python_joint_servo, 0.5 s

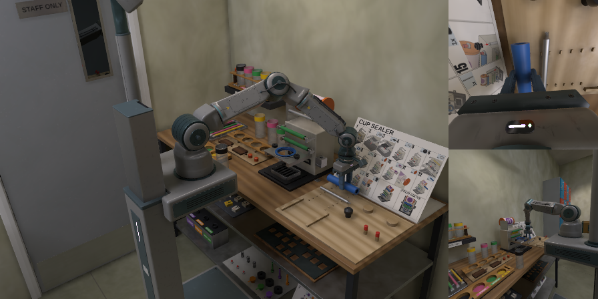R joints 4 71 -38 75 50 50 34, 616 -271 807, 1 -1 -100, -100 0 -1, 31. Torso joints 589. Base. Camera -618 -1255 1785, 49 75 -46, 82 -57 -7
arm.servo_j([0.074, 1.244, -0.671, 1.311, 0.874, 0.871, 0.599])
arm.gripper.move(0.031)
torso.move(0.589)
base.move(0.000, 0.000, 0.000)

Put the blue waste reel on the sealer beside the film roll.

arm.servo_j([0.066, 0.870, -0.550, 1.679, 1.080, 0.612, 0.297])
arm.gripper.move(0.020)
